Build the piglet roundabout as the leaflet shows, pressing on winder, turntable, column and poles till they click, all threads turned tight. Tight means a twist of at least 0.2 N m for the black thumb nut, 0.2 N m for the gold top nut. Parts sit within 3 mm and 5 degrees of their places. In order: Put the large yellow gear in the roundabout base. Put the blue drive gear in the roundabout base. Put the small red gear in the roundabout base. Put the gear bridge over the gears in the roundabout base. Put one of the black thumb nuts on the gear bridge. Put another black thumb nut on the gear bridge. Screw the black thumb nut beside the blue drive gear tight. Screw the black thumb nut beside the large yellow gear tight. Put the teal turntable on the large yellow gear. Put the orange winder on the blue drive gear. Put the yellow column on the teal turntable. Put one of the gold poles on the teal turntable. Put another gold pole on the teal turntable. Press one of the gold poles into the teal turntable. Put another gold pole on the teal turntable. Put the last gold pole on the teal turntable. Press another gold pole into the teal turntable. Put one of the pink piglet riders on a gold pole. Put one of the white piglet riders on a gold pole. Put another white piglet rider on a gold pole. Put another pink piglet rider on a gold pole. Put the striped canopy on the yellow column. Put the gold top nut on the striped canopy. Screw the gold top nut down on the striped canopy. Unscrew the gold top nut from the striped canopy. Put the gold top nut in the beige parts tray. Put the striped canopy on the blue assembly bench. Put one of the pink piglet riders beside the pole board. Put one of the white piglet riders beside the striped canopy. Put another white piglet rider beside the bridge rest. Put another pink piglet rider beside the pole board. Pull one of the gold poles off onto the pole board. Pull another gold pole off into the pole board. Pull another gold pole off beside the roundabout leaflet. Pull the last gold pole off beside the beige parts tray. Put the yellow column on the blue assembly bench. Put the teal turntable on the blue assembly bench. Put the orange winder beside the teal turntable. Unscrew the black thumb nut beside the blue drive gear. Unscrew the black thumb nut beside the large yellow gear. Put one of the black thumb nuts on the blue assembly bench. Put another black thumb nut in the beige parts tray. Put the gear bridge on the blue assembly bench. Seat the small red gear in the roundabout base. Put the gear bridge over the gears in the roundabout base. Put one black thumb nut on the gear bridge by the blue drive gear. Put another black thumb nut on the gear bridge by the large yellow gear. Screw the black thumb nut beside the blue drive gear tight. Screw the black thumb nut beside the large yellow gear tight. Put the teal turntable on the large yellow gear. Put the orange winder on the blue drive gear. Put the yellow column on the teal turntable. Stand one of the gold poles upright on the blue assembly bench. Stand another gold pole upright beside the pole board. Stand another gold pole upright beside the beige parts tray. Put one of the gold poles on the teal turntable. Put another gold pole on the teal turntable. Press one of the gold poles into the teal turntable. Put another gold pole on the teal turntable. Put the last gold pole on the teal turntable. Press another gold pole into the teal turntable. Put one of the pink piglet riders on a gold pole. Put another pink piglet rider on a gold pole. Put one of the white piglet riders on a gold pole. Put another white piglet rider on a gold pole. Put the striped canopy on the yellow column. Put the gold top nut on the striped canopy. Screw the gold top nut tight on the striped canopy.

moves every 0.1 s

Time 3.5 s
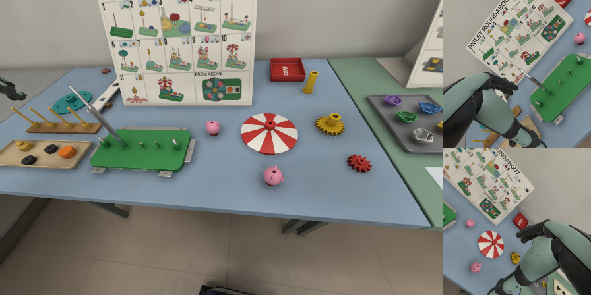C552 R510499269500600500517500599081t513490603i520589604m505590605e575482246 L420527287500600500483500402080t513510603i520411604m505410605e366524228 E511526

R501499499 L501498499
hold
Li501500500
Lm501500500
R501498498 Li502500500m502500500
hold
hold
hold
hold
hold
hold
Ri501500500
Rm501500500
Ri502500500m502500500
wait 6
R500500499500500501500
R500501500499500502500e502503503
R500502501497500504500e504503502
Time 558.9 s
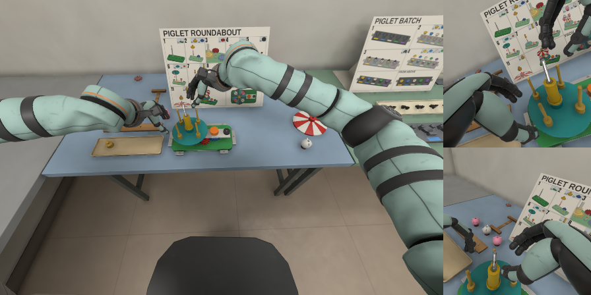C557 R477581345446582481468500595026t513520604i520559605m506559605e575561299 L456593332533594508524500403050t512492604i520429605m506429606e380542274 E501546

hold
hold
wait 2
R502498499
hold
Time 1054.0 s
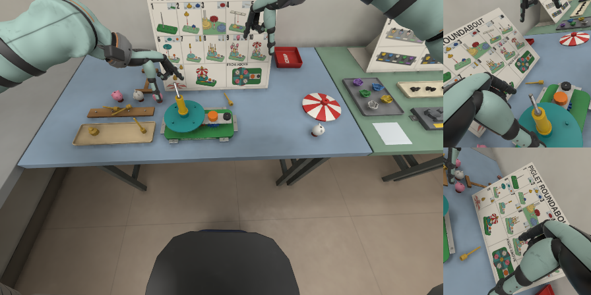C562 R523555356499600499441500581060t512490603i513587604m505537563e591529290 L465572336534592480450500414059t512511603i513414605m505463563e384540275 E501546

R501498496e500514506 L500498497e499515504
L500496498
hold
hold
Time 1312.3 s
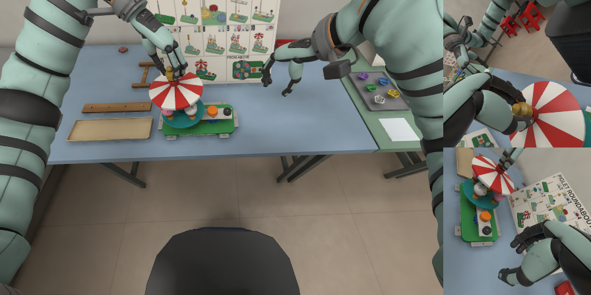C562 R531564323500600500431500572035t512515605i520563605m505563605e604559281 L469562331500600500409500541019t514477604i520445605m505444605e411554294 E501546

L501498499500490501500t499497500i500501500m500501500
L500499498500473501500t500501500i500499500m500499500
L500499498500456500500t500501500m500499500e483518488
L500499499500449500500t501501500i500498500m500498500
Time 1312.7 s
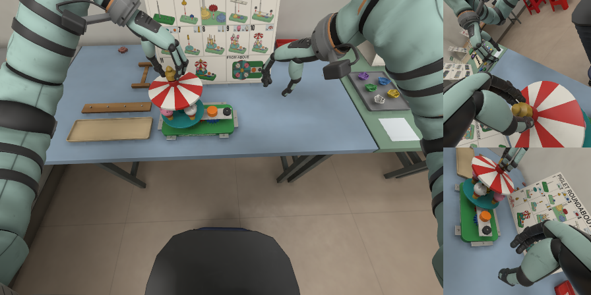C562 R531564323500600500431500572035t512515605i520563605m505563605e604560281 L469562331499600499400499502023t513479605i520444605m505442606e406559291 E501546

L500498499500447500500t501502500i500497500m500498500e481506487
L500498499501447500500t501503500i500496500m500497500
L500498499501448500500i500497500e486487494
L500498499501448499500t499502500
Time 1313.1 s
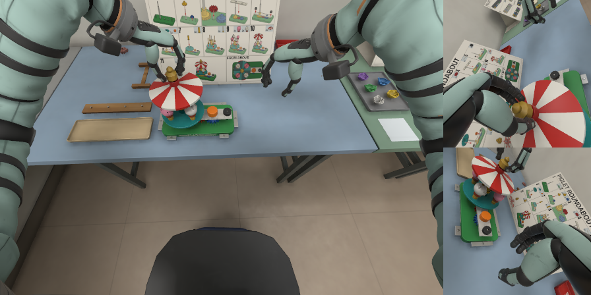C562 R531565323500600500431500572035t512515605i520563605m505563605e604560281 L469562332499600499429499429029t514481605i520440605m505440605e398556287 E501546

L500498499501447499500i500499500e499470504
L501498498500447499500
L501498498500447499500
L501497499500447500500
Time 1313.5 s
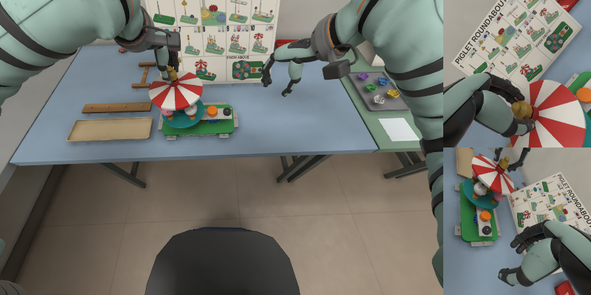C562 R531565323500600500431500572035t512515605i520563605m505563605e604560281 L470562331500600499502499400030t513482605i520439605m505439605e400539289 E501546

L501497499500451500500
L500497499501469500500
hold
hold
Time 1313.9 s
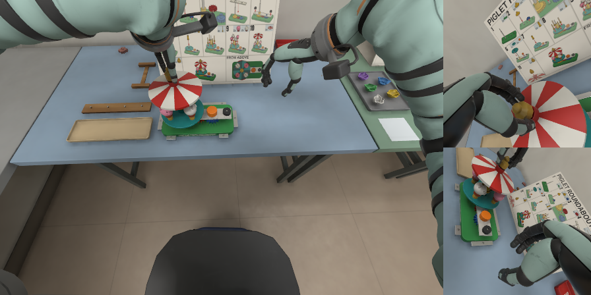C562 R531565323500600500431500572035t512515605i520563605m505563605e604560281 L469562331500600500548500412030t513482605i520439605m505439605e408523291 E501546

hold
hold
hold
Lt500494500i500504500m500505500
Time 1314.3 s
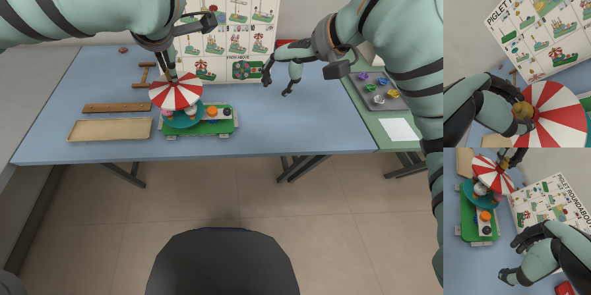C562 R531564323500600500431500572035t512515605i520563605m505563605e604560281 L469562331500600500548500412030t513482605i520439605m505439605e408523291 E501546

L500498499
L500498499t500494500i500504500m500505500
L500499499500503500500t500499499i500499500m500501499e499510502
L501499498499523500500t500494498i500501499m500503498e487533500
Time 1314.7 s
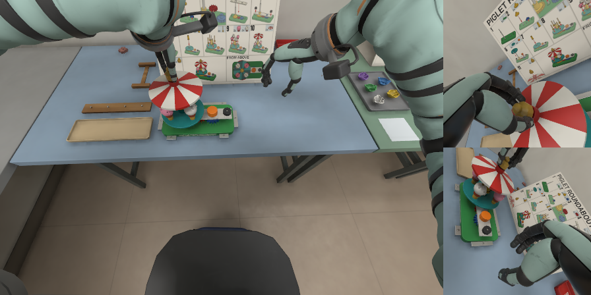C562 R531565323500600500431500572035t512515605i520563605m505563605e604560281 L470562332500600500546500411023t513478605i520443605m505443606e408525292 E501546

L501499498500544500500t501489497i499504499m500505498
L499499499501552500500t501487497i499506499m500508498
L499499499500554500500t501488497m500508498e483556490
L500499499500554500500
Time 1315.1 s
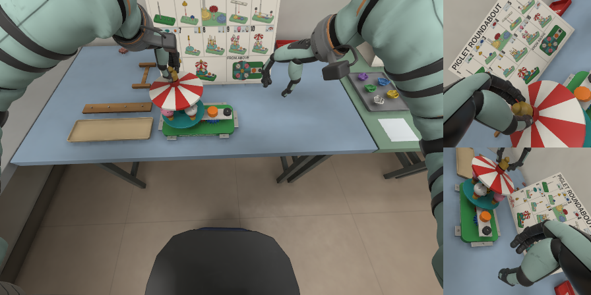C562 R531565323500600500431500572035t512515605i520563605m505563605e605560281 L470562331500600499475499403020t514476604i520443605m505443605e399547289 E501546

L500499499501554500500i499505499
L500499499500554499500e508532499
L501499499500554499500t499488497
L501499499500554500500e520510510
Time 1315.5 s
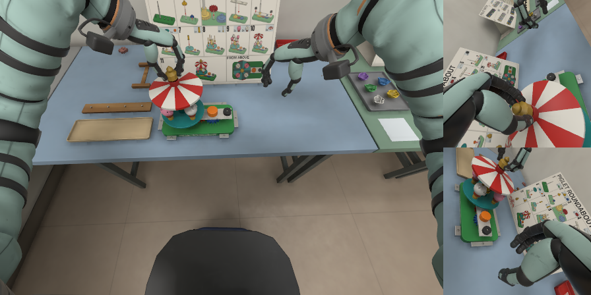C562 R531565323500600500431500572035t512515605i520563605m505563605e604560281 L470562331500600500412500453020t514476604i520444605m505444605e400560287 E501546

L501499499500554500500
L502499499500554500500
L501499499500551500500e526484516
L502498499500531500500
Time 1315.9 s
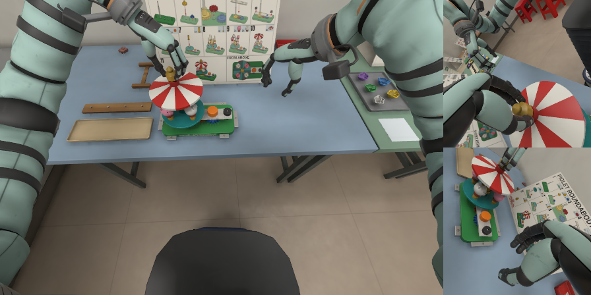C562 R531565323500600500431500572035t512515605i520563605m505563605e604560281 L469562331500600500405501531020t514477605i520444605m505444605e410556293 E501546

L502498499501511501500
L501499498501502501500
Lt497486496m500505498
Lt498490497i500502499m500504498
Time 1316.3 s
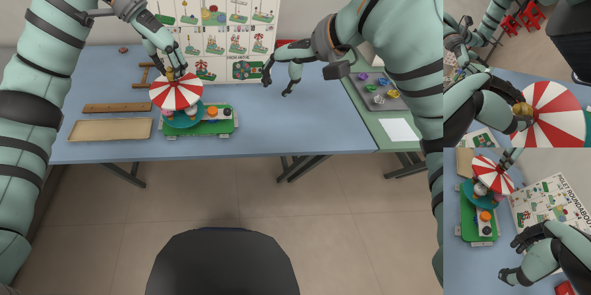C562 R531565323500600500431500572035t512515605i520563605m505563605e604560281 L470562332501600500408500540020t514477605i520444605m505445605e412555294 E501546

L501499498500497501500t499496499i500501500m500501500
L501499498500490501500t501500500i500499500m500499500
L501499498500473501500t501501500i500498500
L501499499500456501500t501501500i500498500m500498500e483516488
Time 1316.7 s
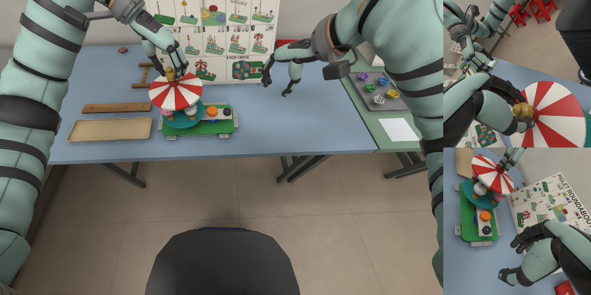C562 R531565323500600500431500572035t512515605i520563605m505563605e604560281 L470562331499600500402499521023t514480605i520444605m505444605e408557292 E501546

L500498499500448500500t501501500i500497500m500497500
L500498498500447499500t500503500i500497500m500496500e480505487
L500498498501447499500i500498500
L500498499501448500500m500498500e487487495
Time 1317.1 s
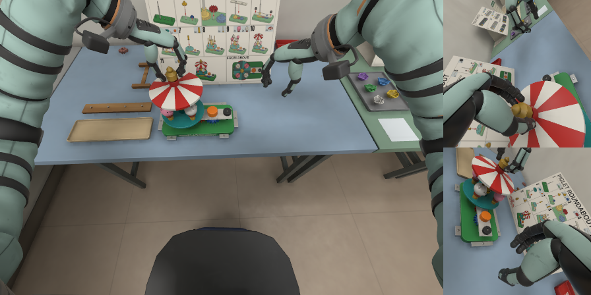C562 R531565323500600500431500572035t512515605i520563605m505563605e604560281 L470562331499600500417499444029t515482605i520440605m505440605e399559287 E501546

L500498499500448500500t499501500
L500499499500447499500e499469504
L501498499501447499500t499500500i500499501
L501497499500447500500
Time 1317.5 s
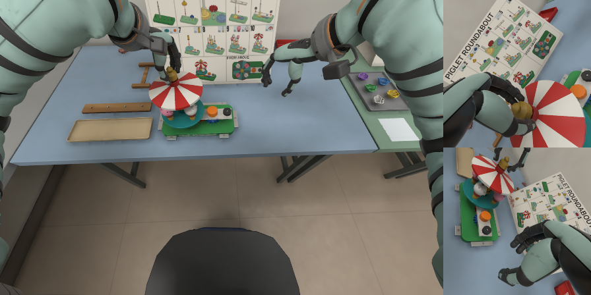C562 R531565323500600500431500572035t512515605i520563605m505563605e604560281 L470562331500600500483500401030t514483605i520440605m505439605e399544288 E501546

L501497499500448500500i500499500
L501497499501451500500t499500500
L500497499501469500500
Le509494503
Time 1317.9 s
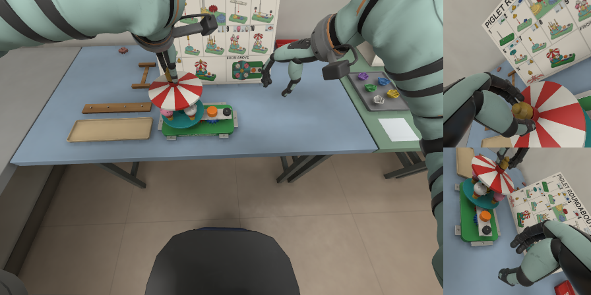C562 R531565323500600500431500572035t512515605i520563605m505563605e604560281 L470562332499600500547500412031t513483605i520439605m505439605e408523292 E501546

L499499498500498499500
L498499499
hold
Lt500496499i500502500m500503500
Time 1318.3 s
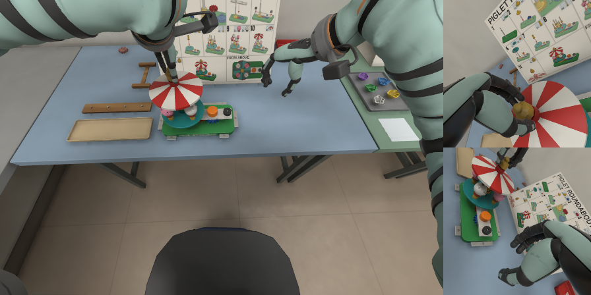C562 R531565323500600500431500572035t512515605i520563605m505563605e604560281 L470562331500600500549500413031t513483605i520439605m505439605e409524292 E501546

Lt500493499i500504500m500505500
Lt500494500i500504500m500505500
Lt500496500i500504500m500504500
L500499499500504500500t500501500i500499500m500501499
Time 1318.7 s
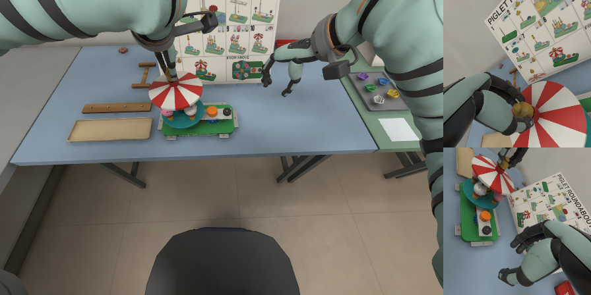C562 R531565323500600500431500572035t512515605i520563605m505563605e604560281 L470562332500600500549500413022t513478605i520443605m505443606e408524292 E501546

L500499498499524500500t500496499i500501500m500503499
L500499498499544500500t501491497i499504499m500505498
L499499499500552500500e477561492
L499499499501554500500t500491498m500506498
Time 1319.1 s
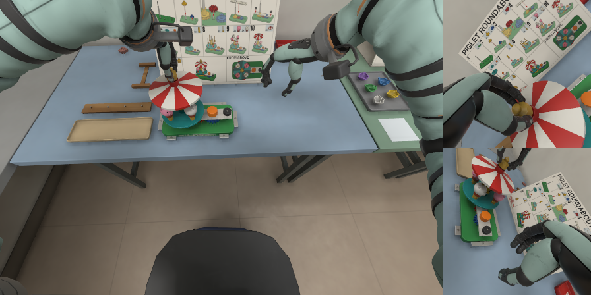C562 R531565323500600500431500572035t512515605i520563605m505563605e604560281 L470562331500600499495499400020t514476604i520444605m505443605e400541290 E501546

L499499499501554500500t500490497i500504499m500506498
L499499499500554500500t499489497e499541494
L500499499500555499500t499488497i500505499m500507498
L500499499500555499500e515522505
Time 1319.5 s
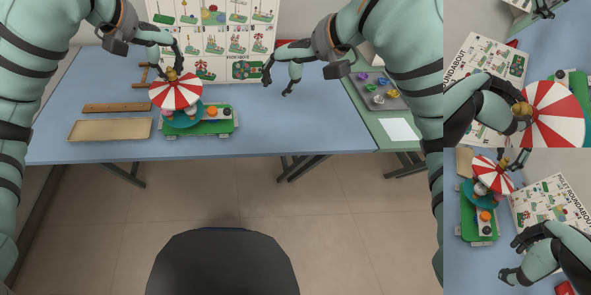C562 R531564323500600500431500572035t512515605i520563605m505563605e604560281 L469562331499600500423499436019t514476604i520444605m505444605e399558287 E501546

L500499499500554500500
L501499499500554500500
L501499499500554500500e527491516
L501499499500551500500
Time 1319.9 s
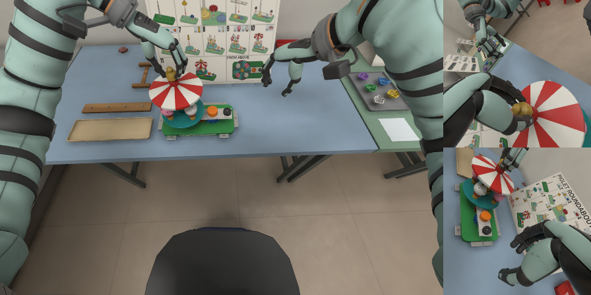C562 R531565323500600500431500572035t512515605i520563605m505563605e604560281 L469562331500600500401500513019t514476604i520444605m505444605e407558292 E501546

L501498499500532500500
hold
Lt498488497
hold
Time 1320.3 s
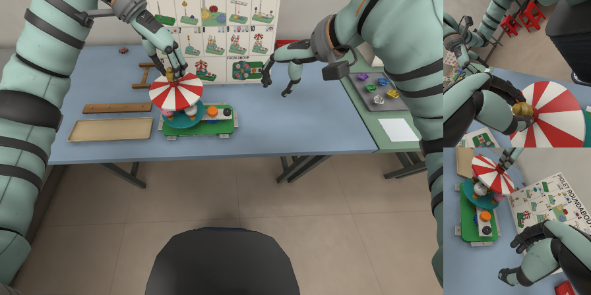C562 R531565323500600500431500572035t512515605i520563605m505563605e604560281 L469562332500600500408500540019t514476604i520445605m505444605e411555294 E501546

Lt498491497i499503499m500505498
L501499499500497500500t500497499i500501499m500502499
L501499499500491500500t501500500i500499500m500499500
L501499499500474501500t500501500i500498500m500498500
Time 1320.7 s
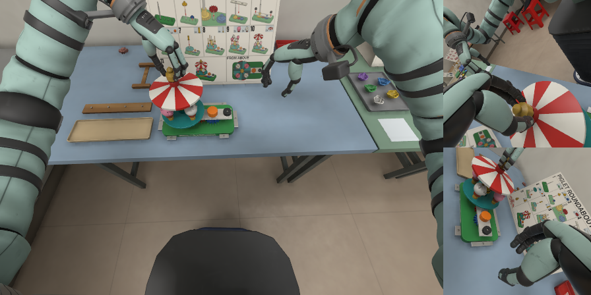C562 R531565323500600500431500572035t512515605i520563605m505563605e604560281 L469562332500600500406500534021t514478604i520444605m505444605e410556294 E501546

L500499499500456501500t500501500i500497500m500498500e483517488
L500499498500448500500t500501500i500497500m500497500
L500498498501447499500t501502500i500497500m500497500e480506487
L500498498501448499500t501502500
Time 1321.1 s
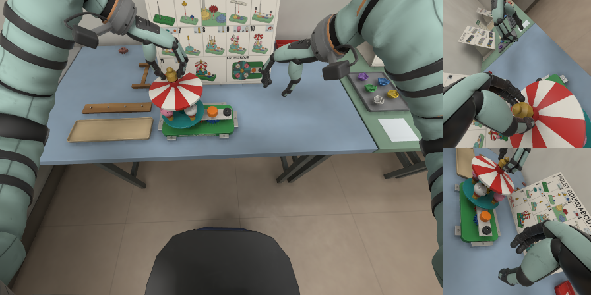C562 R531565323500600500431500572035t512515605i520563605m505563605e604560281 L470562331499600500407499462026t514480604i520441605m505441605e401560288 E501546

L500498499500448500500t500502500m500498500e487486495
L500498499500448500500t499502500m500499500
L501498499501447500500i500499501e500469505
L501498499501447499500t499501500
